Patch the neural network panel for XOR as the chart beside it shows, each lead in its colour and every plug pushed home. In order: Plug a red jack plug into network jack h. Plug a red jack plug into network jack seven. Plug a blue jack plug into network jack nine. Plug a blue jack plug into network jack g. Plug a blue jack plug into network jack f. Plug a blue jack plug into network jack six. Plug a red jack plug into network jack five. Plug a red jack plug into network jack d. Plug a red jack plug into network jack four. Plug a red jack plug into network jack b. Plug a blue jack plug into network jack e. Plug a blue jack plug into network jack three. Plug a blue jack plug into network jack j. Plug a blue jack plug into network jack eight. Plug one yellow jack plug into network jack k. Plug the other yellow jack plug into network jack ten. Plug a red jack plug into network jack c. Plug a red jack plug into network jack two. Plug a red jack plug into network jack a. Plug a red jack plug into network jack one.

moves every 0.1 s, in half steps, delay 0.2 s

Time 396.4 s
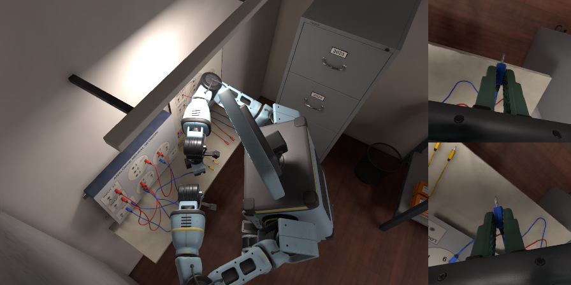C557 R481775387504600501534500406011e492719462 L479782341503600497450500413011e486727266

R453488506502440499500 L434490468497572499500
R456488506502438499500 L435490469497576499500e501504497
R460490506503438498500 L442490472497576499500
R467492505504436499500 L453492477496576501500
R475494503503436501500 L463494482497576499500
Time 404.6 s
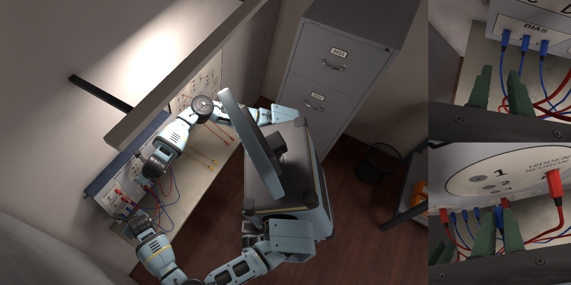C557 R421776380459589520553506584011e484724434 L409803341459585533554494584022e484750266

R490500507
R492500506
R493500505
hold
hold
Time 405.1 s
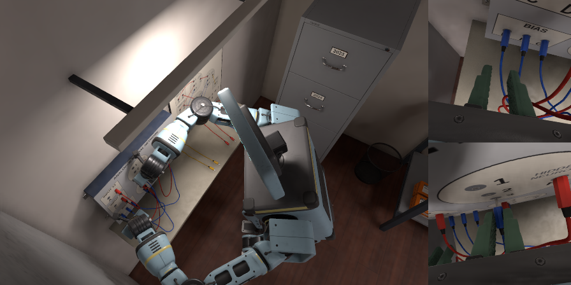C557 R419779381459589520553506584011e484726435 L409803341459585533554494584022e484750266

hold
R492500506
R485500510
R479500515
R479500515
R479500515
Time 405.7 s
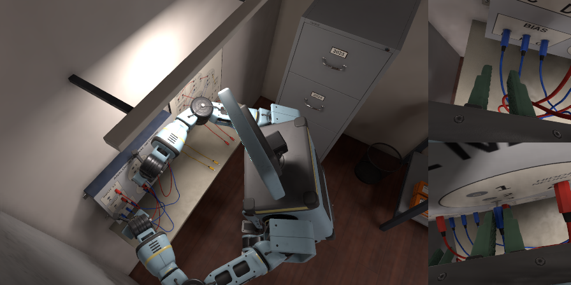C557 R418779381459589520553506584011e484726435 L409803341459585533554494584022e484750266

hold
R493500505
R500500500
hold
hold
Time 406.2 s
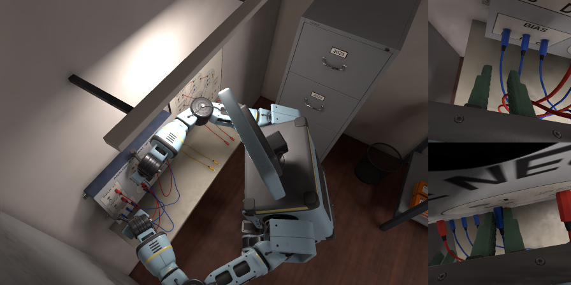C557 R417779382459589520553505585011e484727434 L409803341459585533554494584022e484750266

hold
R500500500500500500511
hold
hold
hold
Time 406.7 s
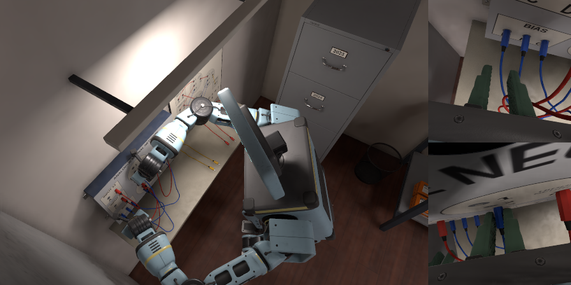C557 R417779382458589520553506584018e484727435 L409803341459585533554494584022e484750266

R503496498
R506490498
R513480494500502500500 L503500498498498501500
R522472490499504498500 L509498492
R536468482498508497500 L524494479499494498500
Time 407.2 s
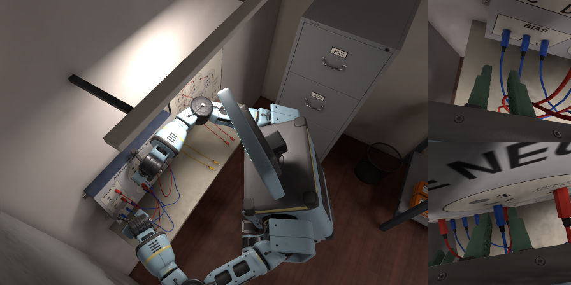C557 R418777382459589520553506584022e484726435 L409803341459585533554494584022e484750266

R552468477498514494500 L540492463498490497500
R566474469496522491500 L558488446497488495500
R576482465493528490500 L573486433495486493500
R579490467492530488500 L581484430494480492500
R580494472491530487500e505486489 L583482433494476492500
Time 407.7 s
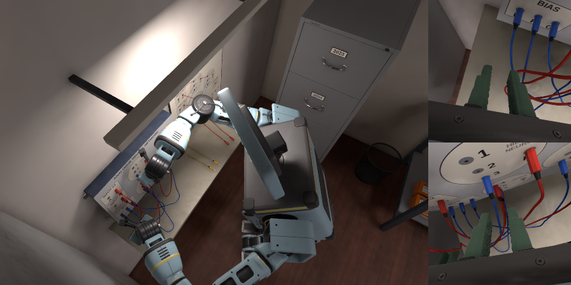C557 R431770376466591523565505576022e485721432 L420801331459587527547495588022e489748258

R577500486491532487500 L581480449493468490500
R573506503490532490500 L577478471494458487500
R568518521492532491500 L575476497496446483500e495474506
R565526538490532492500 L574474520496434481500
R561530550490532492500 L572470531498428480500
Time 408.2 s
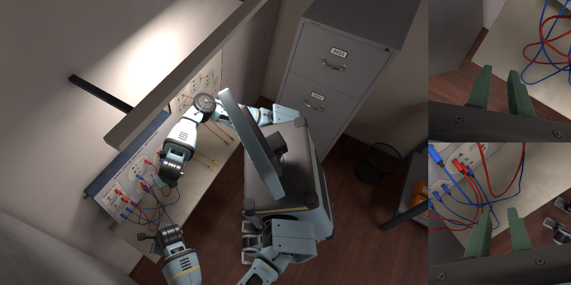C557 R451769372481596522584504554022e486718432 L441795318461592510518496598022e500745245

R562530555490532492500 L574468537501424477500
R562532555490532492500 L572470538504422478500
R559532551488532493500 L571472536506424481500e470472545
R556528546489536495500 L567474534508422483500
R546520539492542496500 L559478533510422486500
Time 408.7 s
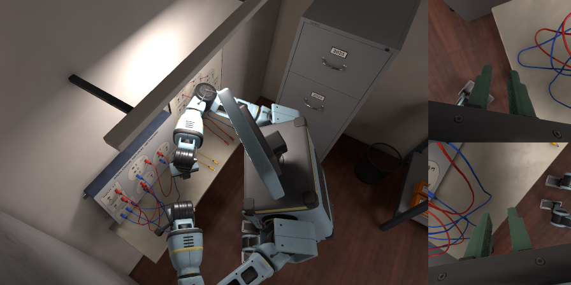C557 R468777386493598517596502527022e487722450 L460788326479597491452498588022e491738255

R534514528493550497500 L544486528508422490500
R519508514496558498500e510494522 L529494521505422494500
R508500504497566499500 L521498517505422497500
R502494499497570499500 L517502518504422499500
R498492494497572499500 L519508521503420501500e491490518
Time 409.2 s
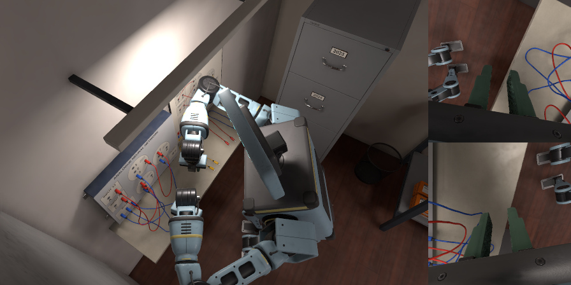C557 R477781393502599512598500481022e491725463 L473783333496599488406500533022e486734263

R497488492498572501500 L524510527502420499500
R499484491498572501500 L530510537503422501500
R499480488498572501500e508474497 L536512546503422501500
R498480487498568501500 L539514546503426501500
R498482489498560501500 L535514541503434501500
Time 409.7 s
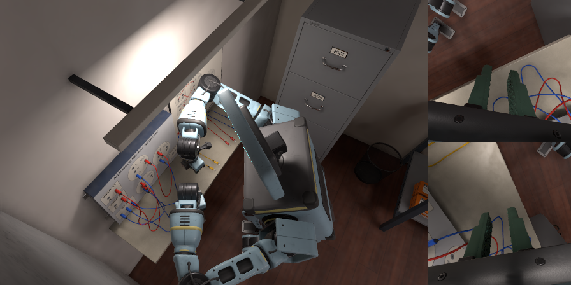C557 R477778392508599507565500424022e492722463 L479785341504599490407500462022e484732268

R499486491498548501500 L528510534503448501500
R498490494499532503500 L519506524501464502500
R499494496499518503500 L511504512501480502500
hold
hold
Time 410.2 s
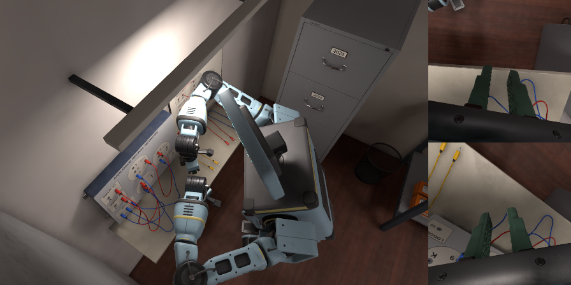C557 R477774389508600502526500403022e493717462 L487788350506600494436500423022e480732276

hold
B499499497
B498497489
B496494477
B494492465
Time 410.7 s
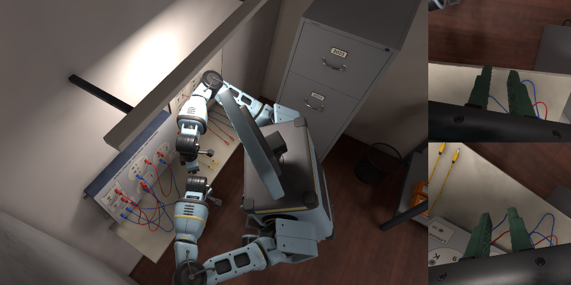C557 R477774390508600502524500403022e494716463 L487788351506600495437500423022e480732276

B492489454
B491486444
B489484437
B487483430
B486482425
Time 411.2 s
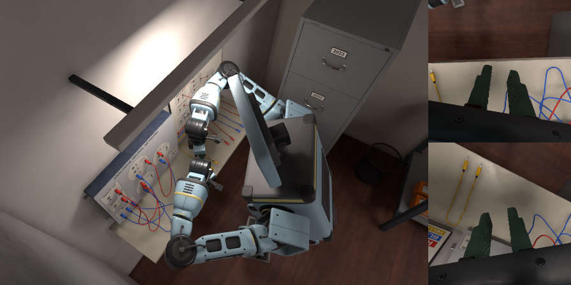C557 R486774411508600501508500400022e512716478 L490788371506600494425500434022e472732295

B486482422
B486482423
B486481423
B487482427
B488484432
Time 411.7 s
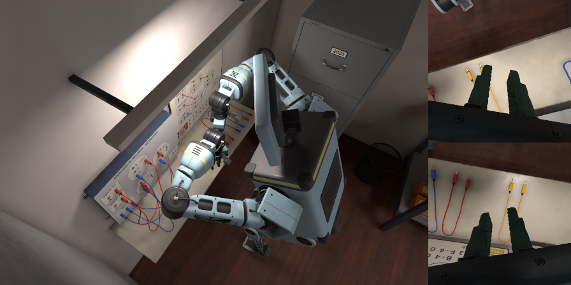C557 R511774443508600498480500402022e553717500 L503788404504600492409500458022e465732336

B489485438
B491487447
B493490457
B495493468
B497495480
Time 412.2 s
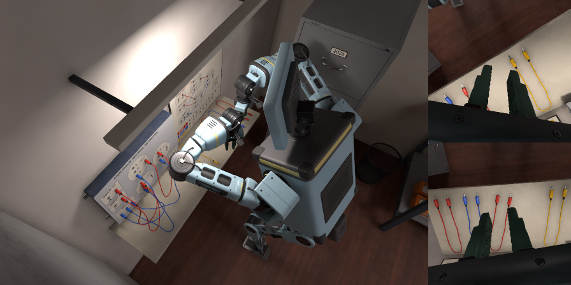C557 R537774464507600497458500409022e594717510 L520788428502600492402500480022e468732372

L499500498 B498498492
hold
hold
hold
hold
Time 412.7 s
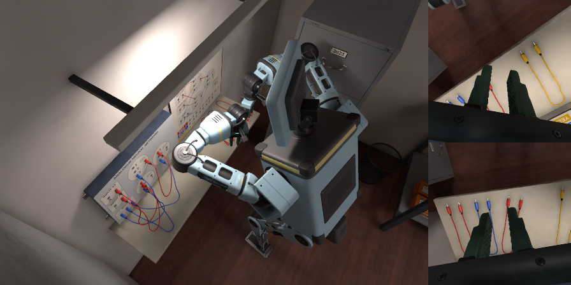C557 R543774467507600496453500412022e605717511 L525788432501600492401500485022e470732381

hold
hold
hold
R503508508499500498500 L501508509497494499500
R506518520497498495500 L506516523494486499500
R509534538495498489500 L511530541492476498500
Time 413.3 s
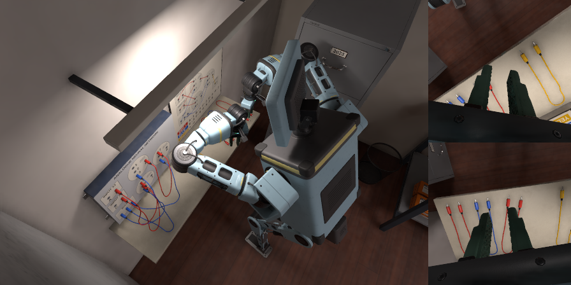C557 R543774467507600496453500412022e605716511 L525788432501600492401500485022e470732381

R513548554493498486503 L515542557488466496503
R518560568491496484500 L517554571485456493500
R520568576489496481500 L519562581484450491500
R523574579490496478500 L521564587484448491500
R523576579490494478505 L522566589486446490500
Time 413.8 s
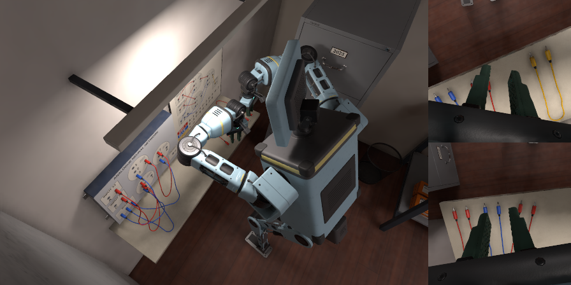C557 R546784478517598491455500410025e607725515 L528797444508598483408500460025e475737393

R521574580491494480500 L522566589487446487500
R521574580491494480500 L521566587487444485500
R520574579491496480500e479544498 L521566587490444485500
R520572576493496478503e473542492 L521564587491446484503
R519564570494496480500e470542489 L519556577494454485500
